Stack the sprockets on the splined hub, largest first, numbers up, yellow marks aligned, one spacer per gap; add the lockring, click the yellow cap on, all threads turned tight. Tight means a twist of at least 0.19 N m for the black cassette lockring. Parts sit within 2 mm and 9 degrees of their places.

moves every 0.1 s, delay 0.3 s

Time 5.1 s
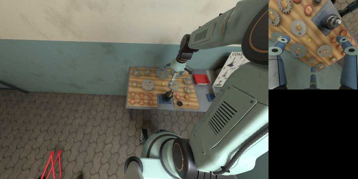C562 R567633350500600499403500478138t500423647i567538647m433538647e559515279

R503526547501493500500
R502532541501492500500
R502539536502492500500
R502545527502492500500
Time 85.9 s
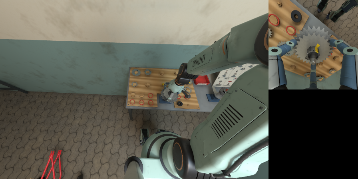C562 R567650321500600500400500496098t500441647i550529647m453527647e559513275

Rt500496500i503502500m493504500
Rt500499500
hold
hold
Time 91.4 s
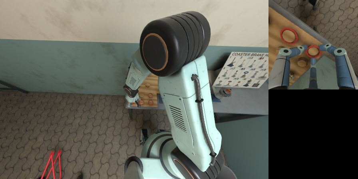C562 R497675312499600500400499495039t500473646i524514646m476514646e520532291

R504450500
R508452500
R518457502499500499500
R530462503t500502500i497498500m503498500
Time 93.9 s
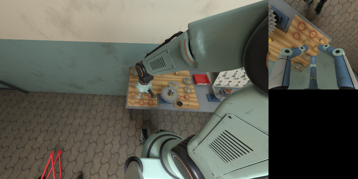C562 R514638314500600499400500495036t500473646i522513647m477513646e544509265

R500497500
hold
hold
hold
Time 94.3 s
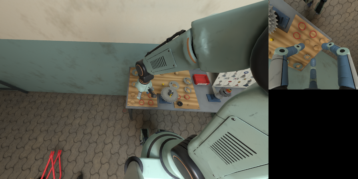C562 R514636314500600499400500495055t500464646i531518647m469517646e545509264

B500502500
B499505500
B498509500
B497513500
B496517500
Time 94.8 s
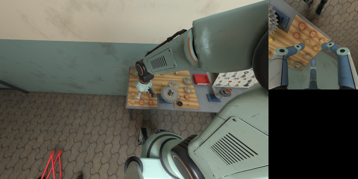C562 R513635314500600499400500495055t500464646i531518647m469518646e545509264

R500500500 B496521500
B495524500
B494527500
B494529500
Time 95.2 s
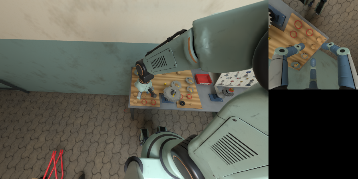C562 R514635314500600499400500495055t500464646i531518647m469518646e546509264

B494531500
B493533500
B492536499
B492537499
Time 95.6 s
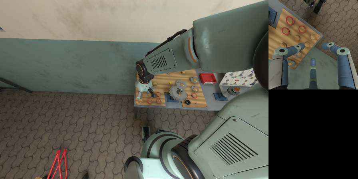C562 R514635314500600499400500495055t500464646i531518647m469518646e546509264

B492538500
B492539500
B492538500
B492538500
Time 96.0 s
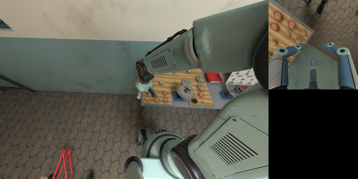C562 R514635314500600499400500495055t500464646i531518647m469518646e547509264

B492538500
B492537500
B493536500
B493535500
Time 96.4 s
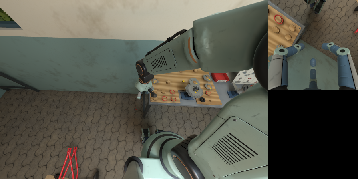C562 R514635314500600499400500495055t500464646i531518647m469518646e547509264

B493532500
B494529500
B495527499
B495524499
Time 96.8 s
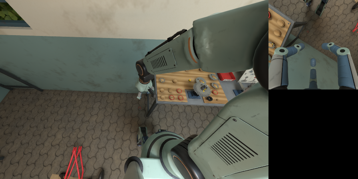C562 R514635314500600499400500495055t500464646i531518647m469518646e547509264

B495521500
B496517500
B497514500
B498510500
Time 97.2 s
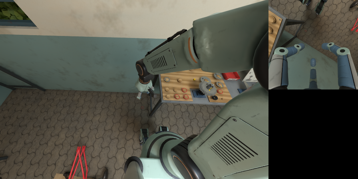C563 R514635314500600499400500495055t500464646i531518647m469518646e546509264

B499507500
hold
B500502499
B502504497
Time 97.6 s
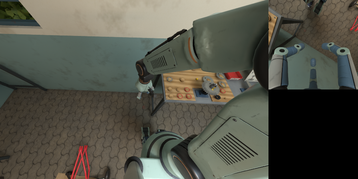C562 R514635314500600499400500495055t500464646i531518647m469518646e545509264

B503508494
B504511491
B505515488
B507518486
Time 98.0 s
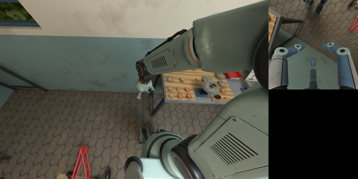C562 R514635314500600499400500495055t500464646i531518647m469518646e545509264

B508521484
B509523482
B509526480
B510528478
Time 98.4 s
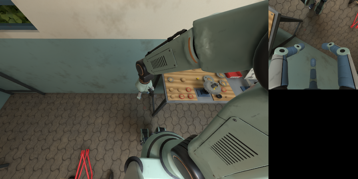C562 R514635314500600499400500495055t500464646i531518647m469518646e546509264

B512530476
B513532474
B513534472
B514536471
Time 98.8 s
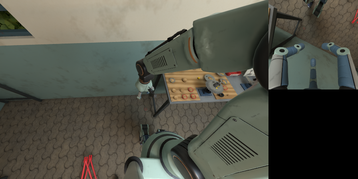C562 R514635314500600499400500495055t500464646i531518647m469518646e546509263

B514537471
B515538470
B515538470
B515539469
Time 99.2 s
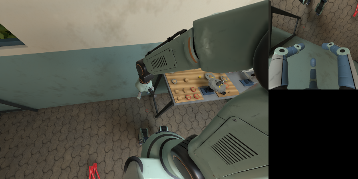C562 R514635314500600499400500495055t500464646i531518647m469518646e547509263

B515540469
B515539469
B515538469
B515538470
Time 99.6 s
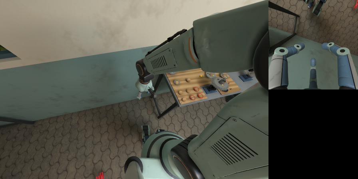C562 R514635314500600499400500495055t500464646i531518647m469518646e547509263

B514537471
B514536472
B513534472
B513532474
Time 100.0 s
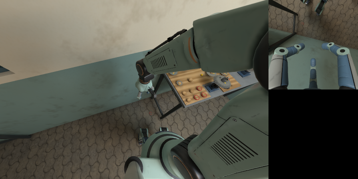C562 R514635314500600499400500495055t500464646i531518647m469518646e546509263

B512531475
B511528478
B509526480
B508523482
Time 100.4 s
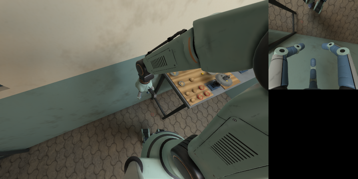C562 R514635314500600499400500495055t500464646i531518647m469518646e546509263

B508521483
B507518486
B506515488
B504511491
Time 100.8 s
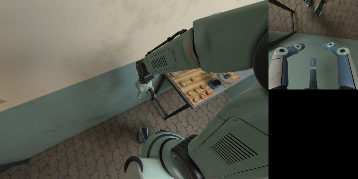C562 R514635314500600499400500495055t500464646i531518647m469518646e546509264

B503508493
B502505496
hold
hold
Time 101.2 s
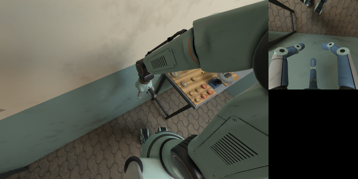C563 R514635314500600499400500495055t500464646i531518647m469518646e545509264

hold
hold
hold
hold
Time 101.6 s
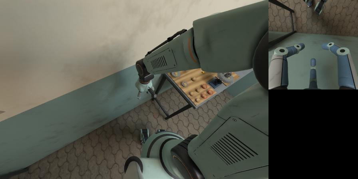C562 R514635314500600499400500495055t500464646i531518647m469518646e545509264

R500503499
R500508499e501508500
R500512499e502515498
R500516498e503520497
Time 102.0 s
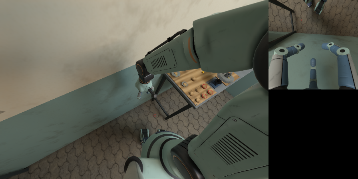C562 R514636314500600499400500495055t500464646i531518647m469518646e545509264

R500518499500500500500e502521498
R500522501e501523501
R500526502e499523503
R500523501e500522501
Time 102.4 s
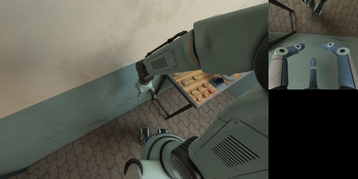C562 R514636313500600499400500495055t500464646i531518647m469518646e545508264

R500521500e501521499
R500520500e501521499
R500521500e501521500
R500520501e501520500
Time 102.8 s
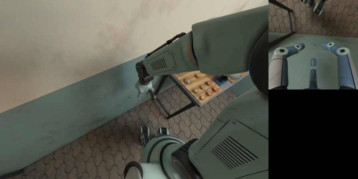C562 R514637313500600499400500495055t500464646i531518647m469518646e545509264

R500522501e500521501
R500522501e500521502
R500521500e501520501
R500520500e502520500
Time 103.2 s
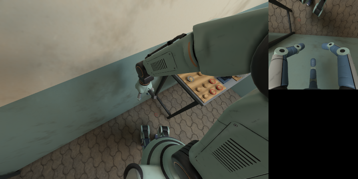C562 R514637313500600499400500495055t500464646i531518647m469518646e545509263

R500521500e502521501
R500522500e501522502
R500522501e502521502
R500522501e502521502
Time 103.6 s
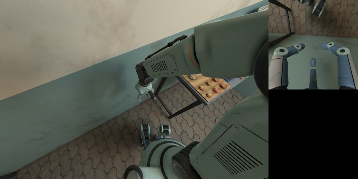C562 R514637311500600499400500495055t500464646i531518647m469518646e546509262

R500522500e502521502
R500520500e503521501
R500519501e504521500
R500520501e503522501
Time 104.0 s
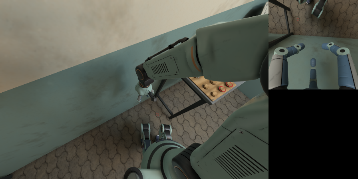C562 R514637309500600499400500495055t500464646i531518647m469518646e546509261

R500522500e503522502
R500521500e503521501
R500520500e503520501
R500519500e503519501
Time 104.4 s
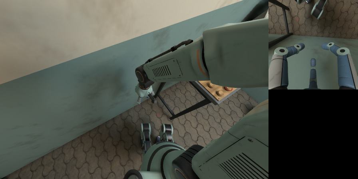C562 R514636306500600499400500495055t500464646i531518647m469518646e547508258

R500519499e503518501
R500517499e503517500
R500513500e503515499
R500510500e501510500
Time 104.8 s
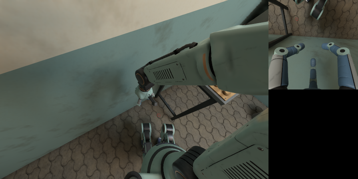C562 R513635303500600499400500495055t500464646i531518647m469518646e549508256

R500506499e500505501
hold
R500502500
hold
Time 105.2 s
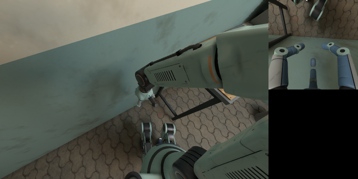C562 R513634301500600499400500495055t500464646i531518647m469518646e549508254

hold
R500500500
R502503501501500500500t500504500i495497500m504498500
R505511504
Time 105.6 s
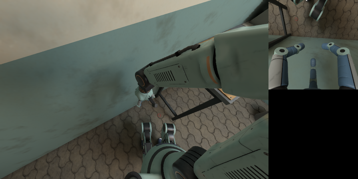C562 R513635301500600499400500495055t500464646i531518647m469518646e549508255

R509520507t500504500
R512527509t500504500i496498500m504498500
R516534510499500500500t500504500i497498500m504498500
R519541512498500499500t500504500
R521545514498500499500t500502500i496498499m503498500
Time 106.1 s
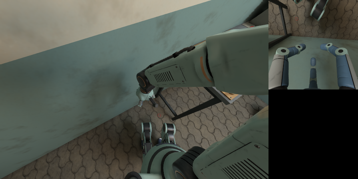C562 R515639303500600500400500495047t500468646i527515647m472516646e548509258

R522545513498500499500t500502500i499500500m501499500
R523546512497500499500t500502500i496498499m503498499
R523547512497500499500t500501500i501501500m500500501
R522547511496500500500
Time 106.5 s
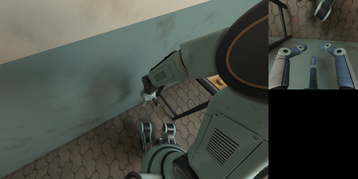C562 R523656308500600497400500495039t500472646i524513647m476514646e544518273

R522547510495500500500m499501501
R522548510494500499500
R522547510494500499500
R522547509494500500500
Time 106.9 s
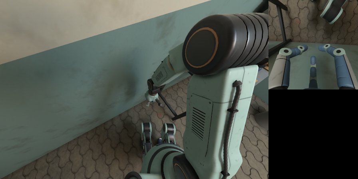C562 R533677313501600491400500495037t500474646i522513646m477513647e544532291

R522547507494500500500
R522548505495500501500
R521549504497500501500
R520548503499500501500
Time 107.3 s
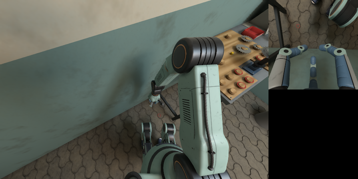C562 R542698317501598480400500495038t500473646i523514646m477514647e547552306

R519548501499500501500
R519549501499500501500
R519550501500500501500
R520550500500501501500
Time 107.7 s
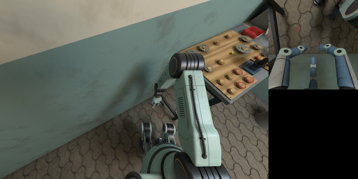C562 R552719319500597474400498495038t500473646i523514646m477514647e554574314

R520550499500500502500
R520548498502500502500
R522548496503500501500
R523548495505501501500
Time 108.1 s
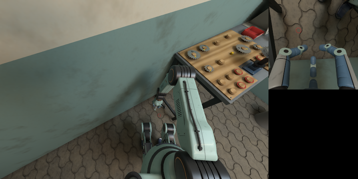C562 R560741319498596472400496495038t500473646i523514646m477514647e560595317

R524548494507501500500
R523547494508500500500
R522547494508500499500
R521549494509500498500
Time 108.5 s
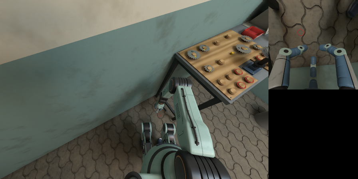C562 R569762317495597475400493496038t500473646i523514646m477514647e568616314

R520549494511500498500
R517544494511500497500
R513532496509500497500
R508523498507500498500
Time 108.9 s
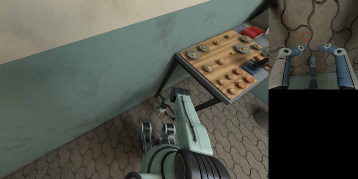C562 R579783315495599485400495495038t500473646i523514646m477514647e574636306

R505514499505500498500
R503508500
hold
hold
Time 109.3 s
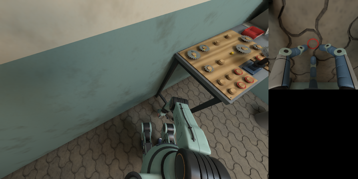C562 R585798313498600498400498495038t500473646i523514646m477514647e577650297

hold
R499506498
R498512496
R498512497
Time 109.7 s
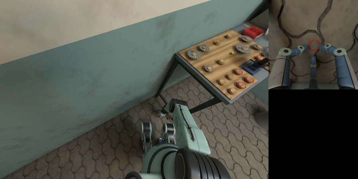C562 R585800313499600500400499495038t500473646i523514646m477514647e577652295

R499509499
R500506500
R500504500
R500502501
